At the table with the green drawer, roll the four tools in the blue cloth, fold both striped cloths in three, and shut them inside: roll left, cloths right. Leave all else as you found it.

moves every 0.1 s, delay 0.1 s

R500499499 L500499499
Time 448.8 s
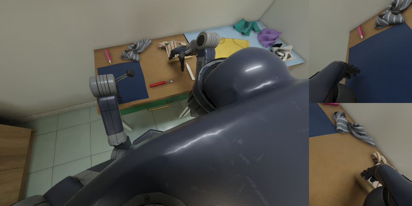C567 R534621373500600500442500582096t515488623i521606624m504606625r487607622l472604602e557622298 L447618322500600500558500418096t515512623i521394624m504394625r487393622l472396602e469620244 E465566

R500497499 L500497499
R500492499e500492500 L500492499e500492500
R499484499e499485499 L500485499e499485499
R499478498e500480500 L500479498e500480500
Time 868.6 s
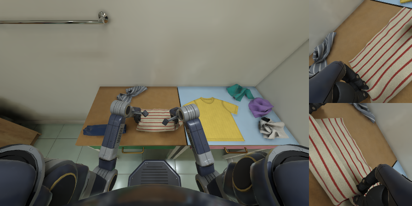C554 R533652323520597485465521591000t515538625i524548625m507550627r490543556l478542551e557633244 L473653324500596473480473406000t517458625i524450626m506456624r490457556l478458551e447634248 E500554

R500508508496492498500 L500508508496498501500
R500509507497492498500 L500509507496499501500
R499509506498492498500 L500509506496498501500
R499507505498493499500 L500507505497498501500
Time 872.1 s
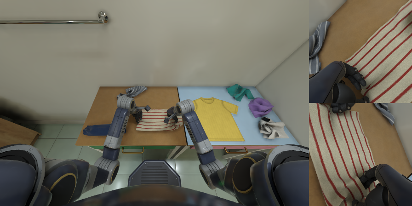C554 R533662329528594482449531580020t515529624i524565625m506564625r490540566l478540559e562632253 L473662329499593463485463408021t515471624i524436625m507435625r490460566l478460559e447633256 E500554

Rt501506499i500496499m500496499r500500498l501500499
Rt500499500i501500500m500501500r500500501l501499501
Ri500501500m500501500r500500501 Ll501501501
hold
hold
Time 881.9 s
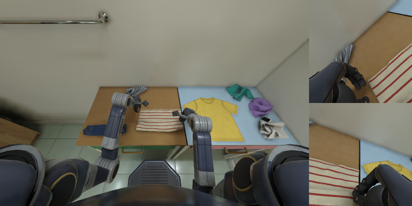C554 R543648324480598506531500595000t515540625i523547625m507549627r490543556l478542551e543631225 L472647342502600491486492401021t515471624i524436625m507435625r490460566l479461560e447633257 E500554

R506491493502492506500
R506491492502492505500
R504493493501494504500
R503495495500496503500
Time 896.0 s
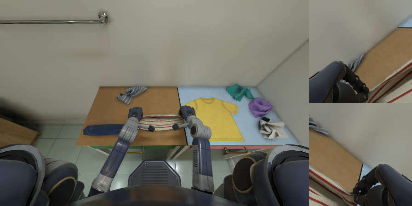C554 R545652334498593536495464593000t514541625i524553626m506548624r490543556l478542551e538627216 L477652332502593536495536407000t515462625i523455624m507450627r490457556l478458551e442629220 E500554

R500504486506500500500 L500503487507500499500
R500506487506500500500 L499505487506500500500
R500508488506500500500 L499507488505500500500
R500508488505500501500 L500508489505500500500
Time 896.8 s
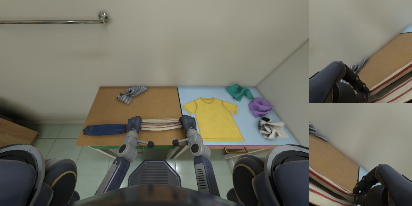C554 R545656325497586552496448585000t514541625i524553626m506548624r490543556l478542551e544618199 L476656323502585552496552415000t515462625i523455624m507450627r490457556l478458551e446619201 E500554

R500503497 L501502497e511495494
L500501499e507497497
Le502499499
hold
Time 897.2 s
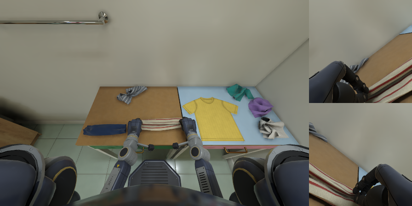C554 R545658323497584554496445584000t514541625i524553626m506548624r490543556l478542551e549617197 L476658321503584554496554416000t515462625i524454624m507450627r490457556l478458551e450617198 E500554

hold
hold
R500500499498500500500t501508497i499496498m501500500r500500501l500500501 L499500500499500501500t501490497i499501500m499505497r500500501l500500501
R500501499496500500500t501500499i500502499m501507501r500500503l501499504 L499501500497500501500t500498498i501493501m500497498r500500503l501501504
R499502500495500500500t501491500i500512501m500514502r500498507l501498506e477502505 L499502500495500500500t500506499i501486502m500488499r500504506l501502506
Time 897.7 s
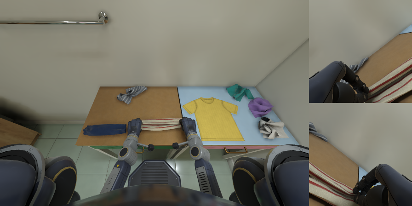C554 R545658323497584554496446584000t514541625i524553626m506548624r490543556l478542551e547617197 L476658321503584554496554416000t515462625i524454624m507450627r490457556l478458551e450617198 E500554

R499502500494500500500t500487500i500513500m501515501r500498508l501498506e475502507 L500502500494500500500t500510500i501483501m500486499r500503508l501502506
R500501500494500499500t500488501i500510500m500510501l500499502 L501502499494500500500i501484501m499488500
R500501500495500499500t500494500i500503499r500499503l500500502 L500501499495500500500i500491499m499495500r500499503l501501503
Rl500500502 L501501499497500501500r500500502l500500502
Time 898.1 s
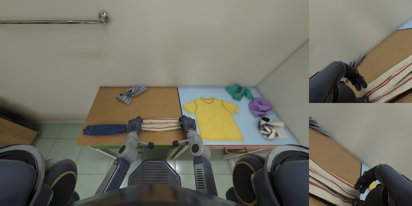C554 R545659322498589546495454589019t515530624i524565626m507564625r490541564l479540557e538618200 L476659320503589546496546412018t515470624i524438626m507436625r490460564l479460558e444620201 E500554

Rr500500501l501499502 L501500500
Rr500500501l500500501 L500500500500500500500
Rl500500501
R500500499
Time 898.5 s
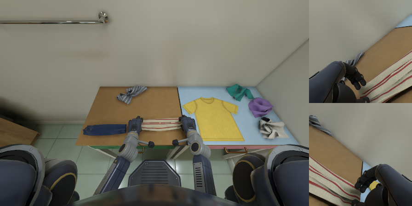C554 R545659322498590544495456590021t515529624i524565625m507565626r490540566l479539559e536618201 L476659320502590544495544410022t515472624i524435625m506435625r490460566l478461560e442621203 E500554

R500500498497500500500 L499499498497500500500
R500499497494500500500e495501503 L500499496494500500500
R500499495492500500500 L500499495492500501500
R499499493490500500500e497504506 L500499494490500501500
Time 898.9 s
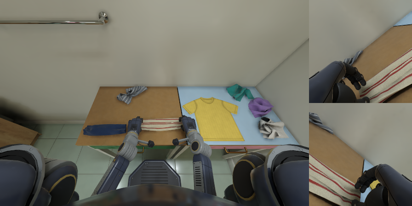C554 R545659322498592540495460592021t515529624i524565625m507565626r490540566l478539560e535618202 L476659319502592540495540408022t515472624i524435625m506435625r490460566l478461560e441621204 E500554

R500499493489500499500e501506507 L500499493489500500500
R500499493489500499500e501505508 L501499492489500501500
R501499493491500500500e502503506 L501498493491500501500
R500499492493500500500e503503503 L500499492493500500500
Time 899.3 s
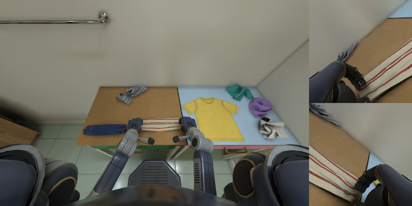C554 R545659318499597523495477597021t515529624i524565625m507565626r490540566l478539560e534620205 L476659316501597523495523403022t515472624i524435625m506435625r490460566l478461560e439624208 E500554

R500499492494500499500e502503502 L500499492494500500500
R500498492494500500500e501502504 L500498492494500501500
R500495493493500500500 L500494494493500501500
R500490495492500499500 L500491495492500500500
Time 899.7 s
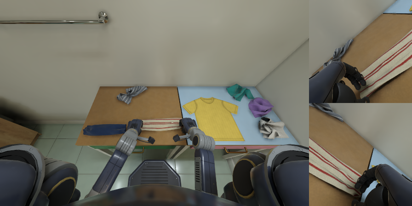C554 R545659314499599513495487599021t515529624i524565625m507565626r490540566l478539560e535621206 L476658312500599513495513401022t515472624i524435625m506435625r490460566l478461560e439625210 E500554

R500483499491500499500 L500484498491500500500
R500478502491500500500 L500478502490500501500
R500477507492500500500 L500476508492500501500
R500478513493500500500 L500477513494500500500
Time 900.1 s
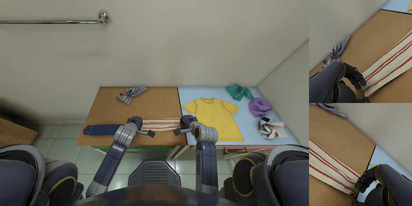C554 R545651314500600500495500600021t515529624i524565625m507565626r490540566l478539560e539626214 L476651312500600500495500400022t515472624i524434625m506435625r490460566l478461560e441629219 E500554

R500478515494500500500 L500478515494500500500
R500478515495499500500 L500479515495500500500
R500479515495499500500 L500479515495500501500
R499479514495500500500 L500479515495500501500
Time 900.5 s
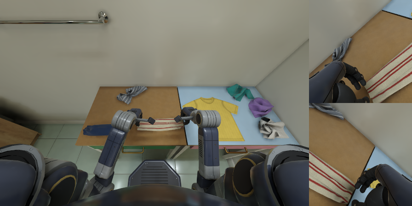C554 R545641320500600492495508600021t515529624i524565625m507565626r490540566l478539560e549633233 L476641318500600492495492400022t515472624i524434625m506435625r490460566l478461560e445633238 E500554

R499483511496500500500 L500482512496500500500
R500488508497500500500 L500487508497500500500
R500493503 L499493503
hold
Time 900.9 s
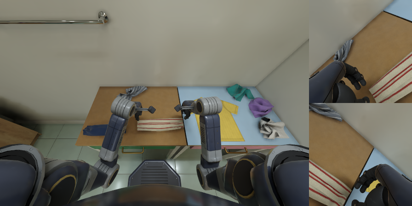C555 R545635324501599486495514599021t515529624i524565625m507565626r490540566l478539560e558633250 L476635322499599486495486401022t515472624i524434625m506435625r490460566l478461560e447633254 E500554

hold
L500500499
Rt500503500i500495500m500496500 L501501500t500495500i500503500m500504500
R498504500501500501500t500504500 L502505500501499499500i500504500m500505500
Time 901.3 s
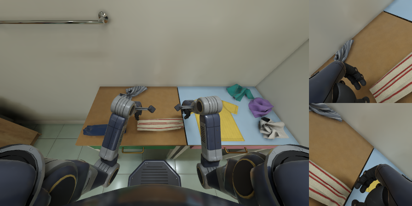C554 R545634324500599486495514599021t515529624i524565625m507565626r490540566l478539560e559633252 L476634322499599486495486401022t515472624i524434625m506435625r490460566l478461560e447633255 E500554

R495509500503501502500t500501500i499499500m500498499 L504509500503499497500
R492515500505502503500t500505499i499498499m500497499r500500499l501500499 L507515501505499496500t500497499i499500500m500501499
R489519501506502505500t500502500i500499500m500499500r501500500l501500500 L509519502506498495500t500493498i499502500m500503499r500499498l501500498
R489521501506502505500t500502500i500497500m500498500r500500499 L510521502506498495500t500499500i499500500m500501500r500499500l501500500
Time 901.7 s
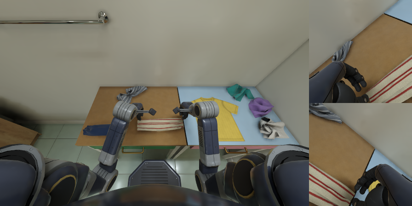C554 R542639325497599490496510599015t515532624i523562625m507561625r490540566l478539560e556634245 L478638323503599490496490401013t516467624i524438625m506440625r490460566l478461560e446633249 E500554

R489522501506502505500t500505499i500496499m500497499r500500497l500500498 L510521502506498495500t500496499i500502500m500502500r500500499l500500499
R489522501506502505500t499499500i500501500m500501500r499500500l500499500 L510521502506498495500t499504501m500498501r500500501l500500501
R490521501506502505500i500502500m500501500r500500501l500500501 L510521502506498495500
R492519501505502504500 L508519502506498496500
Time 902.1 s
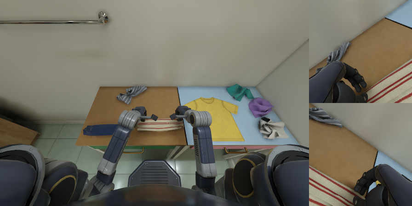C554 R537650326488599500499500600009t515535624i524559625m507560625r490540565l479539559e549633232 L484649325511599500499500400009t515464624i523440625m506440625r490460566l479461559e445633238 E500554

R494516501504502503500 L506517501504498497500
R496514500503501502500 L504514500502499498500
R498511499 L501511499
R500509499 L500509499
